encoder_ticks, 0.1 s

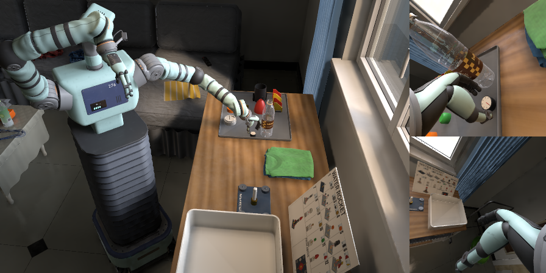R joints 148 49 -90 90 -103 105 -142, 405 -10 643, 0 0 -100, 100 0 0, 81, tips 13 -10 103, 18 89 104, 3 90 105. L joints -15 60 7 82 48 -81 111, 251 698 53, -1 0 -100, 2 -100 0, 44, tips 13 -11 105, 18 -67 105, 4 -68 106. Torso joints 294. Base. Camera 1388 -305 1242, -66 40 -63, 54 84 -2
3734,2600,1019,3069,876,3240,432,81,13,-10,103,18,89,104,3,90,105,1878,2727,2123,2976,2591,1129,3316,44,13,-11,105,18,-67,105,4,-68,106,294,0,0,2048

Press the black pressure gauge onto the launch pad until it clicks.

3734,2600,1019,3069,876,3240,432,81,13,-10,103,18,89,104,3,90,105,1876,2721,2119,2952,2572,1162,3306,45,13,-10,105,18,-67,105,4,-68,106,294,0,0,2048
